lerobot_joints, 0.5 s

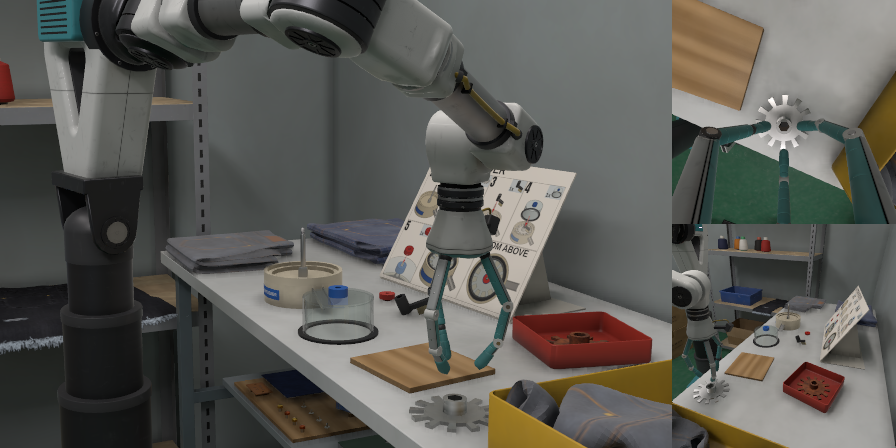R joints 64 98 -91 112 -98 64 -59, 298 -477 77, 0 0 -100, -27 -96 0, 46, tips 0 -29 200, 25 15 200, -26 15 200. Torso joints 433. Base. Camera -540 -1317 467, 59 79 -17, 80 -60 0
{"j1.pos": 63.8, "j2.pos": 98.3, "j3.pos": -90.5, "j4.pos": 112.2, "j5.pos": -97.7, "j6.pos": 63.8, "j7.pos": -58.7, "grip.pos": 26, "thumb_x.pos": 0.0, "thumb_y.pos": -29.3, "thumb_z.pos": 199.8, "index_x.pos": 25.2, "index_y.pos": 14.6, "index_z.pos": 199.7, "middle_x.pos": -25.6, "middle_y.pos": 14.7, "middle_z.pos": 199.7, "t1.pos": 433.3, "forward.pos": 0.0, "left.pos": 0.0, "turn_left.pos": 0.0}

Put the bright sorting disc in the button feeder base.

{"j1.pos": 59.7, "j2.pos": 94.1, "j3.pos": -94.1, "j4.pos": 107.7, "j5.pos": -100.2, "j6.pos": 56.5, "j7.pos": -57.7, "grip.pos": 25, "thumb_x.pos": 0.0, "thumb_y.pos": -27.3, "thumb_z.pos": 199.8, "index_x.pos": 23.7, "index_y.pos": 13.5, "index_z.pos": 199.7, "middle_x.pos": -24.1, "middle_y.pos": 13.7, "middle_z.pos": 199.7, "t1.pos": 433.3, "forward.pos": 0.0, "left.pos": 0.1, "turn_left.pos": 0.0}
